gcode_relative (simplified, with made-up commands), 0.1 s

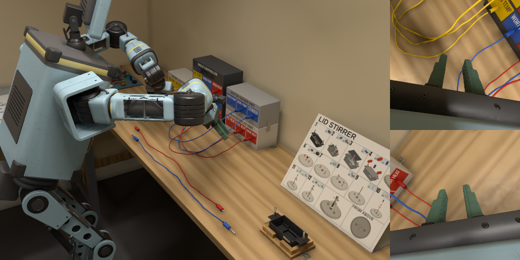R 547 -323 150, 47 -39 -79, -65 -76 -1, 28. L 512 121 137, 43 43 -80, 72 -70 1, 29. Base. Camera -340 -1568 970, 46 76 -47, 86 -51 0

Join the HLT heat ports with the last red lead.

T1 G91 G1 X-11.6 Y-14.4 Z-5.7 A0.1 B0.2 C-4.1 S28.4
T2 G91 G1 X-9.3 Y0.7 Z-4.5 A0.1 B0.2 C3.7 S28.5
